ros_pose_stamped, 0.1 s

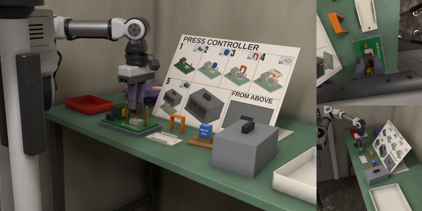R 612 -14 77, 1 -1 -100, -100 5 -1, 23. Base. Camera -283 -717 394, 79 55 -27, 58 -81 4
pose: {position: {x: 0.6120, y: -0.0143, z: 0.0767}, orientation: {x: -0.688, y: 0.726, z: -0.007, w: 0.003}}
gripper: {position: 0.0228}
base: {forward: 0.0000, left: 0.0000, turn_left: 0.000}

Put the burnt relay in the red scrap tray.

pose: {position: {x: 0.6143, y: -0.0027, z: 0.1196}, orientation: {x: -0.688, y: 0.726, z: -0.007, w: 0.003}}
gripper: {position: 0.0008}
